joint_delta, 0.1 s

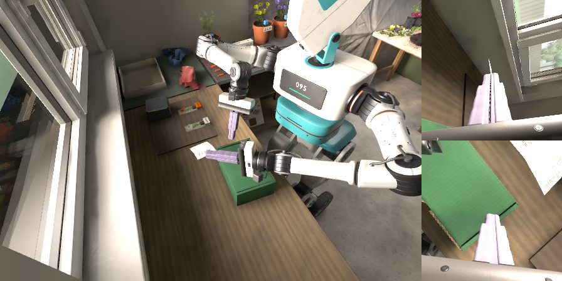R joints 110 37 -89 119 -86 83 58, 429 -80 144, 30 14 -94, 43 -90 0, 0. L joints 103 39 -118 110 -46 -19 45, 569 -36 178, 57 -81 -12, -3 -17 98, 0. Torso joints 208. Base. Camera 823 426 818, -34 -59 -73, -81 58 -10

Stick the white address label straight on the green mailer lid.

R499503500502499498499500 L503496497500505497498499 B500500516
